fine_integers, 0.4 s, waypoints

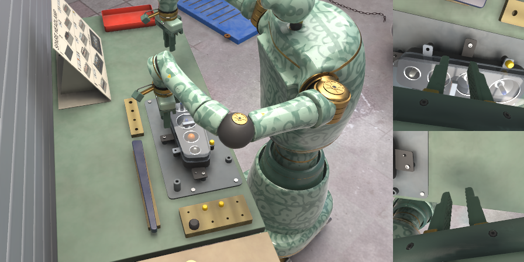R 452 -277 172, 0 0 -100, 37 -93 0, 22. L 536 68 140, 1 0 -100, -1 -100 0, 30. Base. Camera 677 1020 1083, -17 -67 -72, -97 24 0
45208,-27735,17241,-30813,-5960,-26,2238,53608,6813,13962,-31408,162,-138,3000,0,0,0

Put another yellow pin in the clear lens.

45186,-27746,17241,-30824,-5963,-27,2238,50369,21339,13861,-31374,487,19,3000,-1,-2,2
